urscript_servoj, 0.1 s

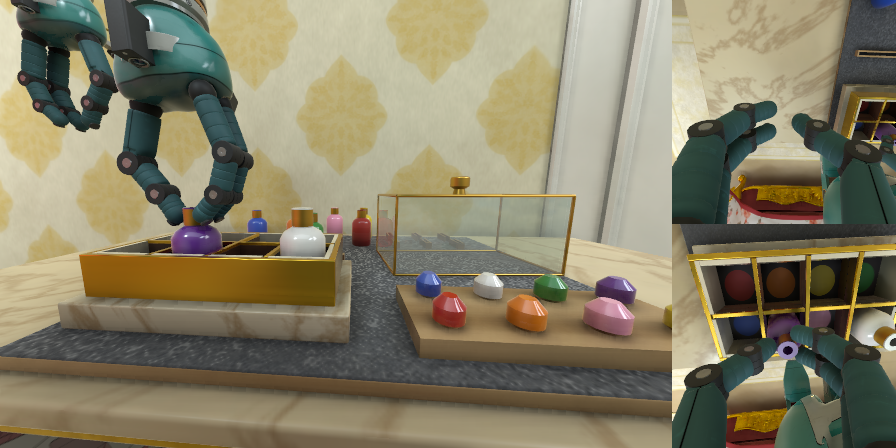R joints 146 18 -86 85 -63 85 4, 370 153 907, -3 -7 -100, 1 -100 7, 14, tips 0 -16 145, 12 14 146, -12 17 147. L joints 149 98 -95 99 -67 105 -57, 465 375 1020, 0 -1 -100, -1 -100 1, 13, tips 0 16 146, 12 -14 147, -12 -14 147. Torso joints 338. Base. Head 5 8. Camera 182 8 919, 99 9 -14, 9 -100 0
servoj([2.5448, 0.3130, -1.4969, 1.4772, -1.1040, 1.4888, 0.0773]) # right
rq_move(227) # right
set_thumb([0.000, -0.016, 0.145]) # right
set_index([0.012, 0.014, 0.146]) # right
set_middle([-0.012, 0.017, 0.147]) # right
servoj([2.6010, 1.7051, -1.6549, 1.7314, -1.1715, 1.8362, -0.9972]) # left
rq_move(229) # left
set_thumb([0.000, 0.016, 0.146]) # left
set_index([0.012, -0.014, 0.147]) # left
set_middle([-0.012, -0.014, 0.147]) # left
set_torso([0.338])
set_base([0.000, 0.000, 0.0000])
set_head([0.0875, 0.1396])

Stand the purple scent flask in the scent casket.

servoj([2.5560, 0.3169, -1.4860, 1.4683, -1.0935, 1.5045, 0.0723]) # right
rq_move(186) # right
set_thumb([0.000, -0.026, 0.145]) # right
set_index([0.012, 0.026, 0.146]) # right
set_middle([-0.012, 0.026, 0.147]) # right
set_head([0.0856, 0.1392])
